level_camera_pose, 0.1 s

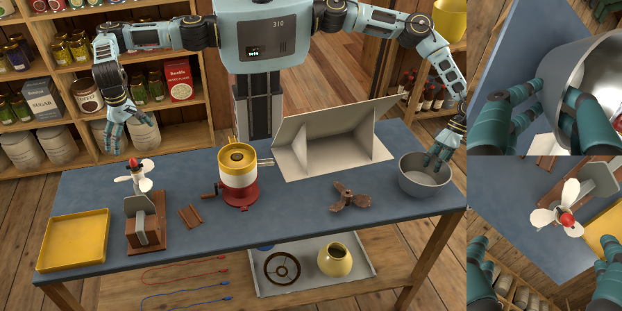R -374 692 846, 0 100 0, -53 0 -85, 112, tips 18 -76 125, 19 76 125, -19 76 125, -19 -76 125. L 613 913 862, -40 86 -32, -67 -51 -54, 0, tips 18 6 131, 19 -8 130, -19 -7 130, -19 6 131. Base. Camera 1783, -5 68 73, 100 8 0
R406673462500600500447500415112t500500500i500500500m500500500r500500500 L653728466460586468433449446000t500500500i500500500m500500500r500500500 B500500500

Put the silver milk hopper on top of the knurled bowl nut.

Ri500501499m500501499 L651722465460586468433449447000t501473482i500537471m500536471r500464471
